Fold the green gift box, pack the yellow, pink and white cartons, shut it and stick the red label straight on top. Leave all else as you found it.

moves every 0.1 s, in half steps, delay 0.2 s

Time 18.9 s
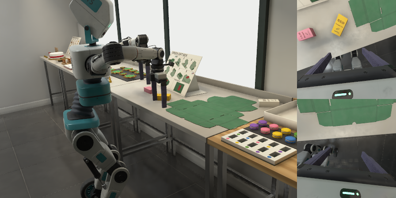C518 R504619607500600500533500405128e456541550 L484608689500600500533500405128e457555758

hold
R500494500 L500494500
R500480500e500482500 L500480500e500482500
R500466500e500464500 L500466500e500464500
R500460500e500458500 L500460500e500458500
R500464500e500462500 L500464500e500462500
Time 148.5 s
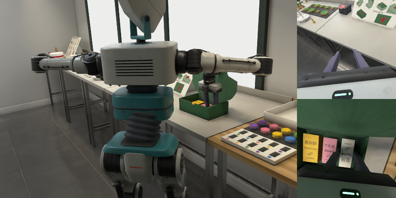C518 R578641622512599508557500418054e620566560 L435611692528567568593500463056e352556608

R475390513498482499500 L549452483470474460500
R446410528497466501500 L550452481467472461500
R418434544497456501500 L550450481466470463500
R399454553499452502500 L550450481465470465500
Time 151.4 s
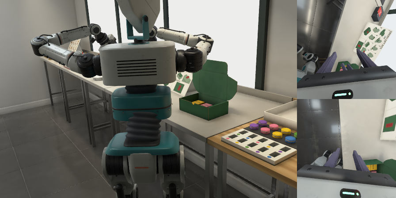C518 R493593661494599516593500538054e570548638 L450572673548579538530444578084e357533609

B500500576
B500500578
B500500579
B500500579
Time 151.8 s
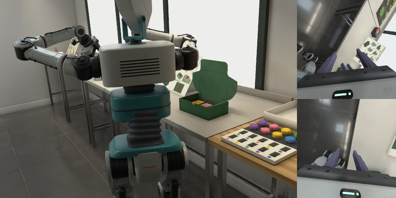C518 R469593660490599514582500558054e550548655 L425572663539579548512444582084e348533581

B500500577
B500500573
L500500500 B500500569
B500500563
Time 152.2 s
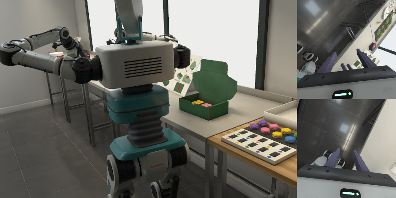C518 R444593654487599511566500576054e525548669 L401572646526579556492444583084e347533548

B500500556
B500500549
R501500503 B500500541
B500500531
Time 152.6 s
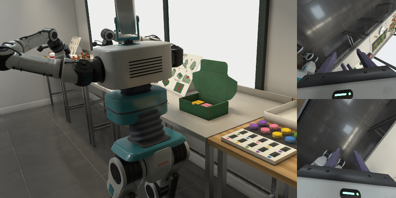C518 R427593646485599509550500586054e502548675 L386572629515579560476444580084e351533522

L501500503 B500500521
R502500501 B500500511
L501500503
hold
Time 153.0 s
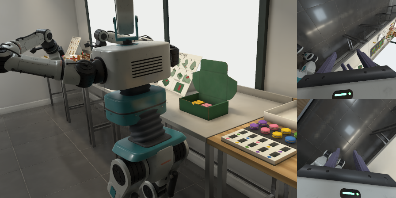C518 R420593641485599507543500590054e490548677 L380572621510579561470444577084e355533509

hold
hold
hold
B506500500
B518500500
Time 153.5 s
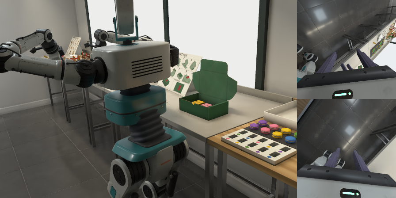C518 R420593641485599507543500590054e490548677 L380572621510579561470444577084e356533509

B531500500
B541500501
B550500501
B557500501
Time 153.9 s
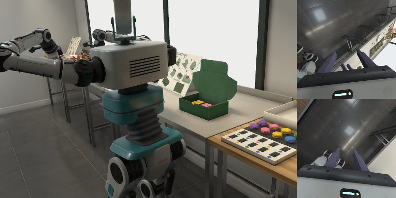C518 R415593646484598508543500590054e485548682 L376572626510579561470444577084e351533514

B562500500
B564500500
B563500501
B559500501
